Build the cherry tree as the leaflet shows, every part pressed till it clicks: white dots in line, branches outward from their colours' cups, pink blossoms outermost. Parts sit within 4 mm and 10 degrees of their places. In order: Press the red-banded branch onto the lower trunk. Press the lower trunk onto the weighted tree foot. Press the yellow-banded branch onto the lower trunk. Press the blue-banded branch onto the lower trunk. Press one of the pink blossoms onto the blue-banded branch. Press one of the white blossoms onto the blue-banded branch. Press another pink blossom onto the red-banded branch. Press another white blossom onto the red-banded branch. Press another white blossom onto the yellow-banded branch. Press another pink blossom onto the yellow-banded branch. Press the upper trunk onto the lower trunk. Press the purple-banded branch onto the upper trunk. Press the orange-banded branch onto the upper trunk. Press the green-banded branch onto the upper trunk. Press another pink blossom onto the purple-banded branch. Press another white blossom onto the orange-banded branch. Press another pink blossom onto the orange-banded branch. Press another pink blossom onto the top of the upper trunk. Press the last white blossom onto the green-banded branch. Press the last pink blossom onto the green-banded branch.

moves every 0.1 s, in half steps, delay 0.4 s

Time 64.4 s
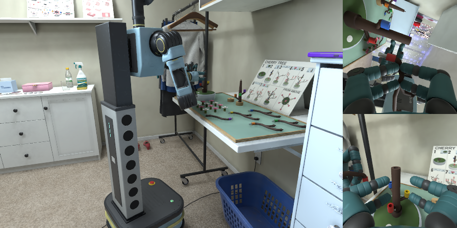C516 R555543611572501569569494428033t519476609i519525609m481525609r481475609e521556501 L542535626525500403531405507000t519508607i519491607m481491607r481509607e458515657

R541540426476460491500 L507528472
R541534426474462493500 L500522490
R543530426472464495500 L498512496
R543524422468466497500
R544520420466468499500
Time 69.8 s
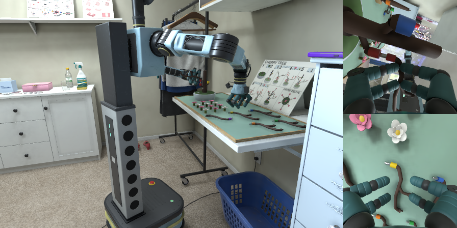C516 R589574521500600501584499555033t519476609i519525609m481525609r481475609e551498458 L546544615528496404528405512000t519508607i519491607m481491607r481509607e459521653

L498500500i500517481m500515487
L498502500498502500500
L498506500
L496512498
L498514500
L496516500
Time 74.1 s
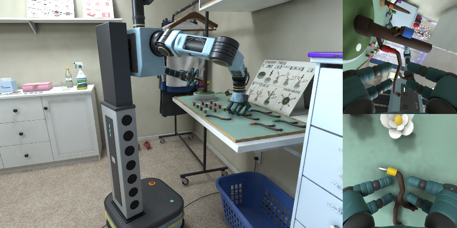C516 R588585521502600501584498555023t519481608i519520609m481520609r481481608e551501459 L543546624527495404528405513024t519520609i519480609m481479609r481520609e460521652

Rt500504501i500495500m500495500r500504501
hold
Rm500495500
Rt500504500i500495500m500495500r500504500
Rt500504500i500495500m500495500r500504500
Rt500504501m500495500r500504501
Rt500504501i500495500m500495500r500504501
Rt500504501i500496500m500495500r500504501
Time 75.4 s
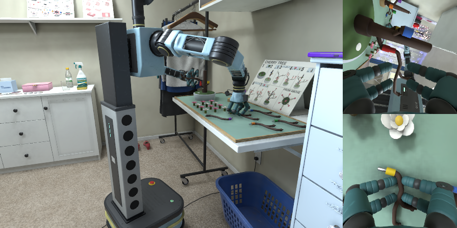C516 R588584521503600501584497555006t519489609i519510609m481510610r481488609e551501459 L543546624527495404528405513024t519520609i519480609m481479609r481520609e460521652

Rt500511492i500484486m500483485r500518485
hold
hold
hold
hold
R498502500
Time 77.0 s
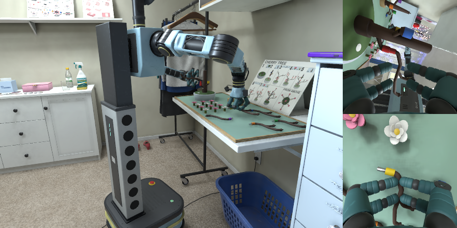C516 R588573527511599505581488557000t519491606i519507606m481507607r481490607e550498457 L543546624527495404528405513024t519520609i519480609m481479609r481520609e460521652

R482448591522486463500
R480450591522486463500
R480454591524486463500
R480454591524486463500
R480456591524488463500
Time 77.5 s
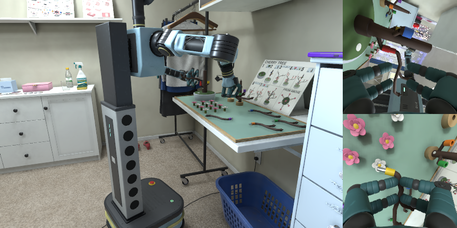C516 R586562544534592520570461560000t519490606i519507606m481507607r481490607e552499459 L543546624527495404528405513024t519520609i519480609m481479609r481520609e460521652

R480456589524488463500e522538549
R478458589524488463500e522538553
R478458589524486461500e520538555
R478460587524486461500
R478462587524486463500
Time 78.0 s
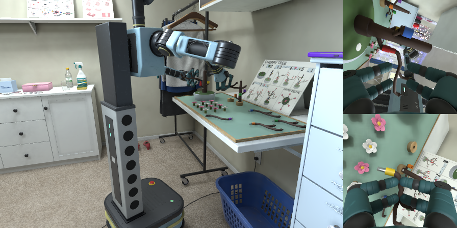C516 R582551567556573540548432556000t519491606i519507606m481507607r481490607e556506467 L543546624527495404528405513024t519520609i519480609m481479609r481520609e460521652

R476464585524488463500
R476466585524488463500
R476468585524488463500
R476470583524488463500e499538568
R476472583524488461500e497534566
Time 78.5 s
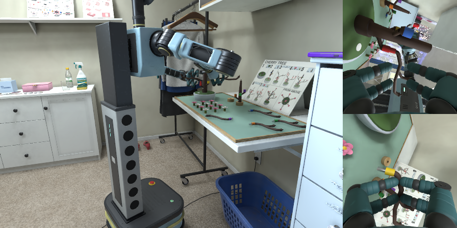C516 R579543584567550555524415548000t519491606i519507606m481507607r481490607e560515480 L543546624527495404528405513024t519520609i519480609m481479609r481520609e460521652

R478476581522488461500t500510493i500485488r500517484
R479484575522490463500
R479492567519490469500
R484510547515492477500
R489526528509494484500
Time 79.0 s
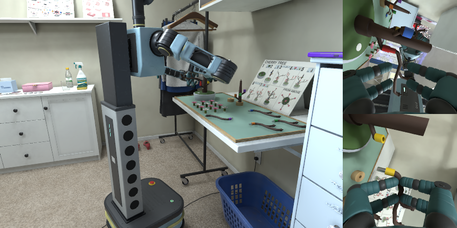C516 R574535603572520567495406533000t519490606i519507606m481507607r481490607e560524494 L543546624527495404528405513024t519520609i519480609m481479609r481520609e460521652

R495526512
R498516502
hold
hold
hold
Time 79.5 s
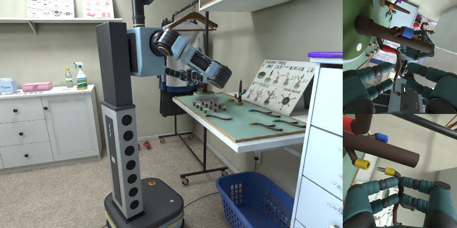C516 R571537614570501571478405522000t519490607i519507607m481508607r481490607e557529502 L543546624527495404528405513024t519520609i519480609m481479609r481520609e460521652

hold
hold
R500498496
R502498496
hold
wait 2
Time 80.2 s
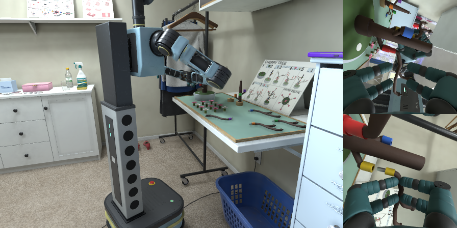C516 R571538614570501572478405522000t519490607i519507607m481508607r481490607e556530502 L543546624527495404528405513024t519520609i519480609m481479609r481520609e460521652

hold
R498500496502500498500
R500500496504498498500
R500502496506498498500
R500500496506498498500
R498502498506498498500
R498504498
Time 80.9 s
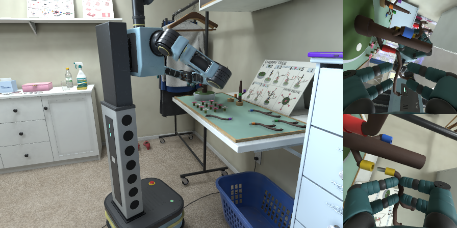C516 R572538613569500572477405521000t519490607i519507607m481508607r481490607e556530501 L543546624527495404528405513024t519520609i519480609m481479609r481520609e460521652

R498510498502500498500
R498512498e502500504
R498512498
R500508498
hold
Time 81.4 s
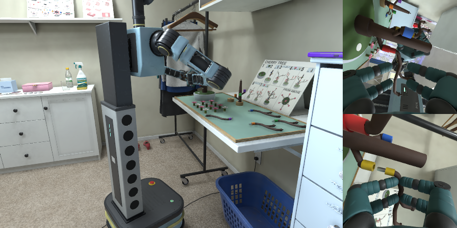C516 R572538613569497573476404518000t519490607i519507607m481508607r481490607e556530500 L543546624527495404528405513024t519520609i519480609m481479609r481520609e460521652

hold
hold
R498502500
R498506500500498500500
R498510500
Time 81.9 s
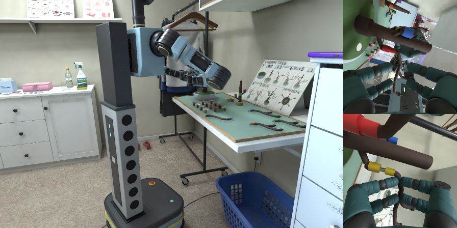C516 R572540613569496572476405518000t519490607i519507607m481508607r481490607e556530501 L543546624527495404528405513024t519520609i519480609m481479609r481520609e460521652

R498512498
R498514498
R498516498
R498518498
R498522498
Rt500510491i500484486m500483484r500516483
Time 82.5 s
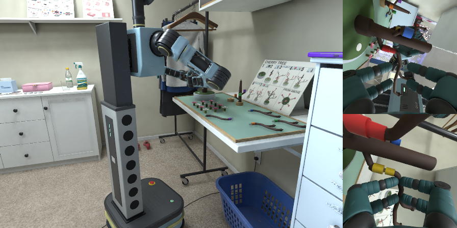C516 R572542613568496573476405517000t519490607i519507607m481508607r481491607e556531501 L543546624527495404528405513024t519520609i519480609m481479609r481520609e460521652

Ri500484483m500483482r500516484
R498512500
R498504498
R498496498
R498490498
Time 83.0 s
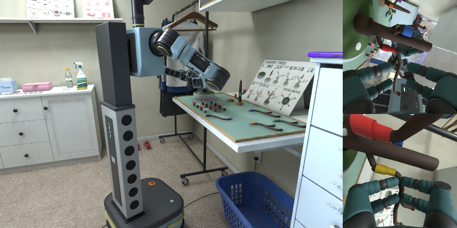C516 R572543613568495573475405517000t519491607i519508607m481508608r481491607e555531501 L542546624527495404528405513024t519520609i519480609m481479609r481520609e461521652

hold
R498490498
Ri500484485m500483484
hold
hold
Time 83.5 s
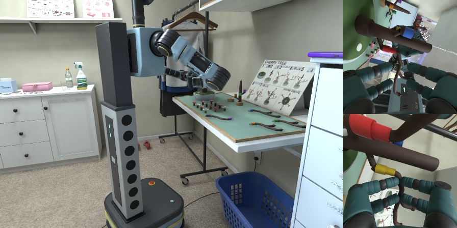C516 R572543613568497573476405518000t519491607i519507607m481508607r481491607e555531501 L543546624527495404528405513024t519520609i519480609m481479609r481520609e460521652

Rt500506496i500492493m500491493r500509493
Rt500501500i500501500m500501500r500501500
Rt500498500i500503500m500503500r500498500
Rt500496500i500505500m500505500r500497500
Rt500492500i500511501m500510501r500492499
Rt500491500i500510501m500510501r500492499
